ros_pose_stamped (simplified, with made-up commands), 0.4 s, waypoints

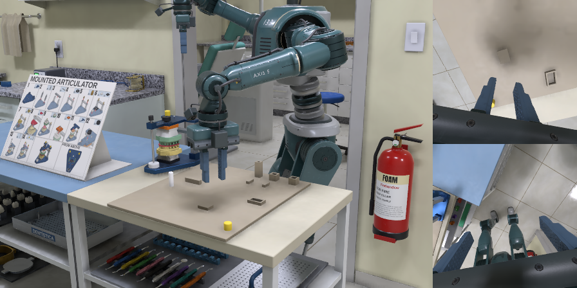R 398 -124 1191, 0 0 -100, 0 -100 0, 110. L 346 625 959, 0 0 -100, -94 -35 0, 30. Base. Camera 416 1707 1332, -7 -96 -26, -100 8 -2
right_pose: {position: {x: 0.3976, y: -0.1237, z: 1.1912}, orientation: {x: -1.000, y: 0.000, z: 0.000, w: 0.000}}
right_gripper: {position: 0.1100}
left_pose: {position: {x: 0.3464, y: 0.6247, z: 0.9589}, orientation: {x: 0.821, y: -0.571, z: 0.002, w: 0.001}}
left_gripper: {position: 0.0298}
base: {forward: 0.0000, left: 0.0000, turn_left: 0.000}

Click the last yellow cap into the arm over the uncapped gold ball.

right_pose: {position: {x: 0.3977, y: -0.1237, z: 1.1912}, orientation: {x: -1.000, y: 0.000, z: 0.000, w: 0.000}}
left_pose: {position: {x: 0.3238, y: 0.7235, z: 0.9182}, orientation: {x: 0.821, y: -0.571, z: 0.001, w: -0.001}}
